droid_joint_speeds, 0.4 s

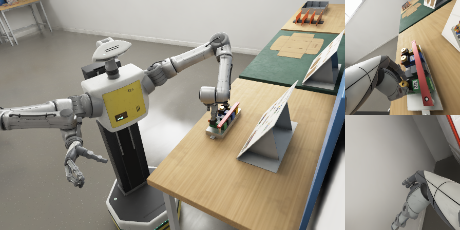R joints -50 114 65 144 -152 70 -11, 530 -325 301, 85 42 -31, 48 -86 17, 104, tips 9 -10 133, 25 112 135, 7 113 135, -11 113 131. L joints 101 83 -109 119 -79 102 0, 393 380 94, 1 -2 -100, 65 -76 2, 18, tips 16 -34 133, 25 -66 134, 6 -69 135, -11 -45 61. Torso joints 676. Base. Camera 1237 -404 935, -70 43 -57, 59 80 -11

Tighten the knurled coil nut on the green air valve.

[0.00, 0.00, 0.00, 0.00, 0.00, 0.00, 0.00, 0.00, 0.000, 0.000, 0.000, 0.000, 0.000, 0.000, 0.000, 0.000, 0.000, 0.000, 0.000, 0.000, 0.04, 0.04, 0.07, 0.31, -0.44, -0.01, -0.60, 0.82, 0.000, 0.030, 0.008, 0.001, -0.005, 0.002, 0.000, -0.016, 0.006, 0.000, 0.000, 0.000, 0.000, 0.000, 0.000, 0.000]
